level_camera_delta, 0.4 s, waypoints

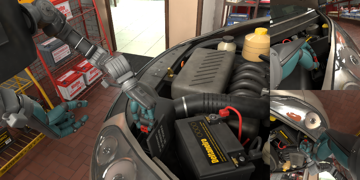R -166 348 413, 72 16 67, -19 98 -3, 17, tips 15 25 124, 16 69 125, 7 43 74, -10 40 66. L -25 545 544, -7 94 -33, -88 10 47, 11, tips 15 -32 124, 16 -70 125, 6 -45 63, -10 -42 56. Camera 1367, -6 58 81, 100 10 0

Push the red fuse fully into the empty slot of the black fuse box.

R500500500500500500501t500500500i500501500m500500499r500500500 L505537487501500500489t503483494i502517496r500499500
